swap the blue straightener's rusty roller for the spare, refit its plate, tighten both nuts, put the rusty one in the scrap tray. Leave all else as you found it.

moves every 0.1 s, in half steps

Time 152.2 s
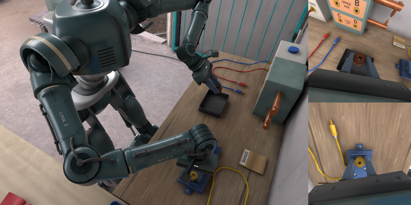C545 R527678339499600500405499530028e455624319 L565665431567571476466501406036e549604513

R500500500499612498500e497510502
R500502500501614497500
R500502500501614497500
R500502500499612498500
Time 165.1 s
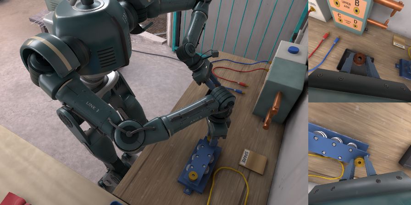C545 R548677374500600500505500600028e479629344 L565665432567571476466501406036e549604513

R496506501500622500500
R496506501502622499500
R496506501502622499500
R496506501501622502500e495520513
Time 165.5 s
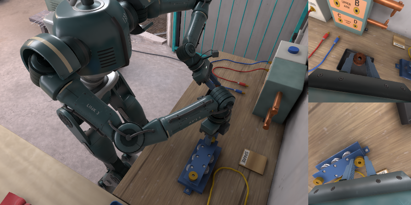C545 R548677374500600499580500561028e479633347 L565665431567571476466501406036e549604513

R497506502501624502500
R497506502503624501500
R497506502503622501500
R497506502500622500500e495522518
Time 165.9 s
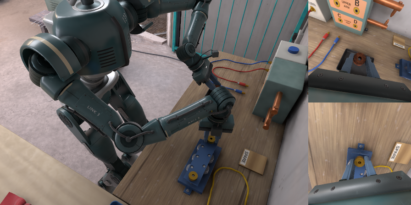C545 R548677374500600500598500478028e478637351 L565665431567571476466501406036e549604513

R497506502500614500500
R497506502501574502500
R498506501501530502500
hold
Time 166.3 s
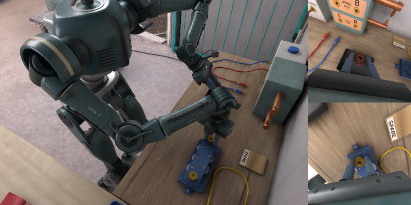C545 R548677374500600500572500431028e478640353 L565665432567571476466501406036e549604513

hold
R498506501500500500510
R498506501500500500508
hold
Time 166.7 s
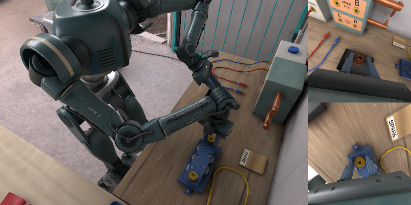C545 R548678374500600500572500430037e478640353 L565665431567571476466501406036e549604513

hold
R500500500500492500500
R500500500500452500500
R500500500500408500500
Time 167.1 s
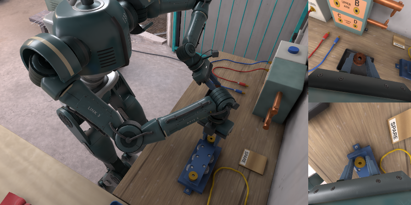C545 R548678374500600500575500434036e478640353 L565665431567571476466501406036e549604513

R500498500500384500500
R500498500500380500500e503474476
R500498500500380500500
R499500498500378500500
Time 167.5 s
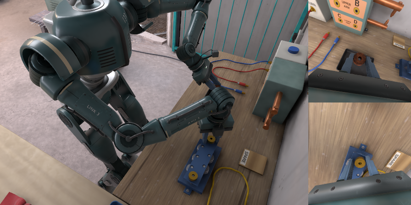C545 R548678374500600500598500521036e478635348 L565665432567570476466501406036e549604513

R500500500500378500500
R500500500500378500500
R500500500500380500500
R500500500500380500500e504476485
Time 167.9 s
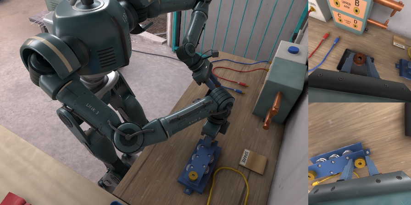C545 R548678374500600500556500583036e478631345 L565665432567571476466501406036e549604513

R500498500500378500500
R500498500500378500500
R500500500500378500500
R500500500498380501500
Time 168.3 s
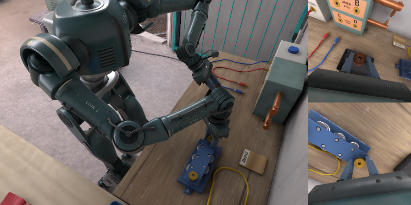C545 R548678374500600500462500593036e479627343 L565665431567571476466501406036e549604513

R500500500498380501500
R500498500500378500500
R500500500500378500500e504478492
R500500500500378500500
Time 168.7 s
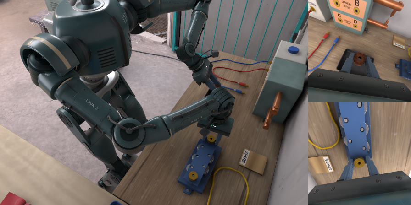C545 R548678374500600500409500541036e480623342 L565665431567571476466501406036e549604513

R500500500500380500500
R500498500500378500500
R500498500500378500500
R500500500500378500500
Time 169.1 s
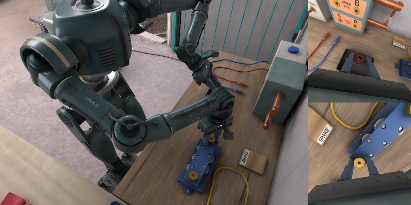C545 R548678374500600500415500447036e480621341 L565665431567571476466501406036e549604513

R500500500500378500500
R500500500500386500500e501484494
R500500500500428500500
R500500500500472500500
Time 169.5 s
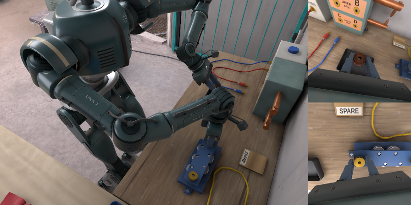C545 R548678374500600500473500404036e481618340 L565665431567571476466501406036e549604513

hold
hold
R500500500500502500464
hold
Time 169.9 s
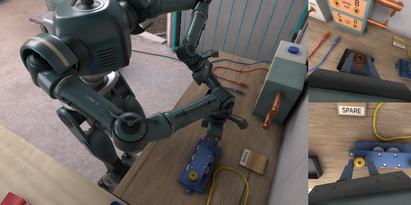C545 R548678374500600500475500403035e481618340 L565665431567571476466501406036e549604513

hold
hold
R500500500500508500500
R500500500500548500500
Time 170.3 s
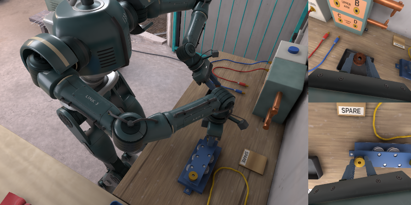C545 R548678374500600500475500403028e481618340 L565665431567571476466501406036e549604513

R500500500500592500500
R500500500500616500500
R500500500500620500500
R500500500500622500500e497510502
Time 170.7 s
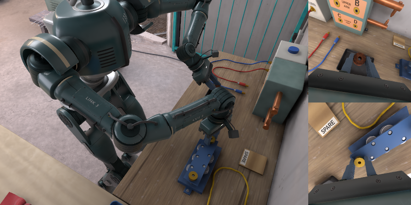C545 R548678374500600500415500447028e480621341 L565665432567571476466501406036e549604513

R499500498500622500500
R499500498500622500500
R499500498500622500500
R497500499500620500500
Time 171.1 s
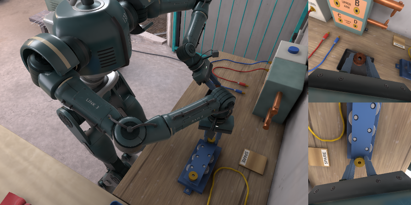C545 R548678374500600500402500521028e480624342 L565665432567571476466501406036e549604513

R497500499500620500500e497512502
R497500499500622500500
R497500499500622500500
R497502499500622500500
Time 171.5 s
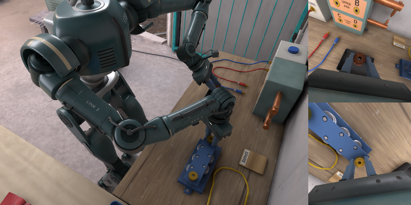C545 R548678374500600500453500588028e480627343 L565665431567571476466501406036e549604513

R496502501500622500500
R496502501500622500500e495516506
R496502501500622500500
R496502501500620500500
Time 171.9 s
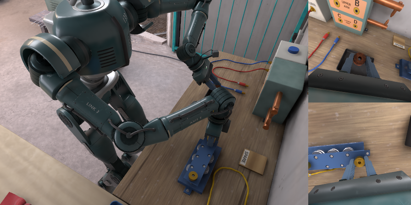C545 R548678374500600500548500588028e479630345 L565665431567571476466501406036e549604513

R496502501500620500500
R496502501500622500500
R497502502501622502500
R497502502500622500500e497518514
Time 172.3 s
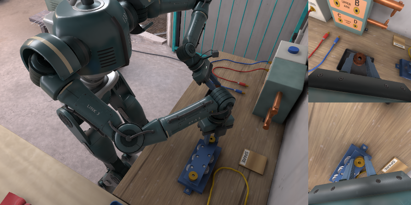C545 R548678374500600500595500531028e478635349 L565665432567571476466501406036e549604513

R497502502500620500500
R497502502502620499500
R497502502502614499500
R497502502500574500500
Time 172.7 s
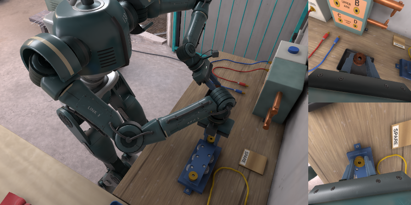C545 R548678374500600500580500440028e478639352 L565665431567571476466501406036e549604513

hold
hold
hold
R498502501500500500510
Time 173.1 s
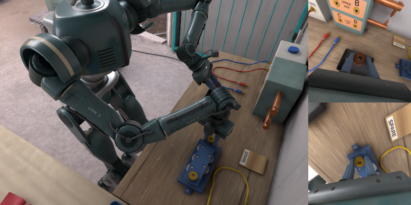C545 R548678374500600500571500430028e478640353 L565665431567571476466501406036e549604513

R498502501500500500508
hold
hold
R500500500500472500500
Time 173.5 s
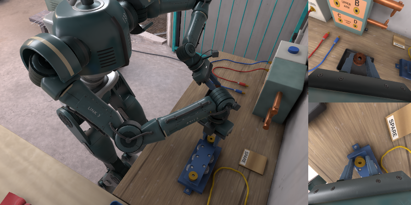C545 R548678374500600500571500430036e478640353 L565665431567571476466501406036e549604513

R500500500500426500500
R500498500500392500500e503476476
R500498500500382500500
R500498500500380500500
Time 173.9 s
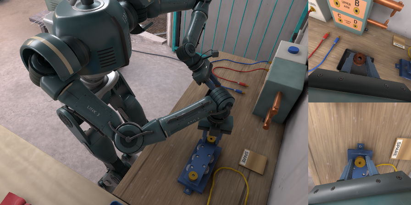C545 R548678374500600500599500488036e478636349 L565665431567570476466501406036e549604513

R500500500500378500500
R500500500501378502500
R500500500501380502500e503476483
R500500500500380500500
